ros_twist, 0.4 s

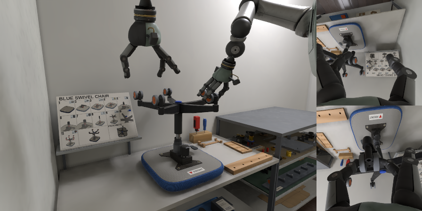R 466 -111 468, 40 -15 -91, 42 91 3, 42, tips 0 -31 144, 23 88 141, 0 29 145, -23 82 144. L 537 325 580, 28 -23 -93, 60 80 -2, 86, tips 0 52 145, 23 -103 129, 0 -51 147, -23 -103 129. Base. Camera 164 726 568, 61 -77 -17, -79 -62 -2

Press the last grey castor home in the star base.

right_twist: {linear: {x: -0.001, y: 0.000, z: 0.014}, angular: {x: 0.00, y: 0.00, z: 0.00}}
right_gripper: {position: 0.027}
right_thumb: {thumb_x: 0.000, thumb_y: 0.000, thumb_z: 0.000}
right_index: {index_x: 0.000, index_y: 0.000, index_z: 0.000}
right_middle: {middle_x: 0.000, middle_y: 0.000, middle_z: 0.000}
right_ring: {ring_x: 0.000, ring_y: 0.000, ring_z: 0.000}
left_twist: {linear: {x: -0.001, y: 0.000, z: 0.000}, angular: {x: 0.00, y: 0.00, z: 0.00}}
left_gripper: {position: 0.085}
left_thumb: {thumb_x: 0.000, thumb_y: 0.000, thumb_z: 0.000}
left_index: {index_x: 0.000, index_y: 0.000, index_z: 0.000}
left_middle: {middle_x: 0.000, middle_y: 0.000, middle_z: 0.000}
left_ring: {ring_x: 0.000, ring_y: 0.000, ring_z: 0.000}
cmd_vel: {linear: {x: 0.000, y: 0.000}, angular: {z: 0.000}}
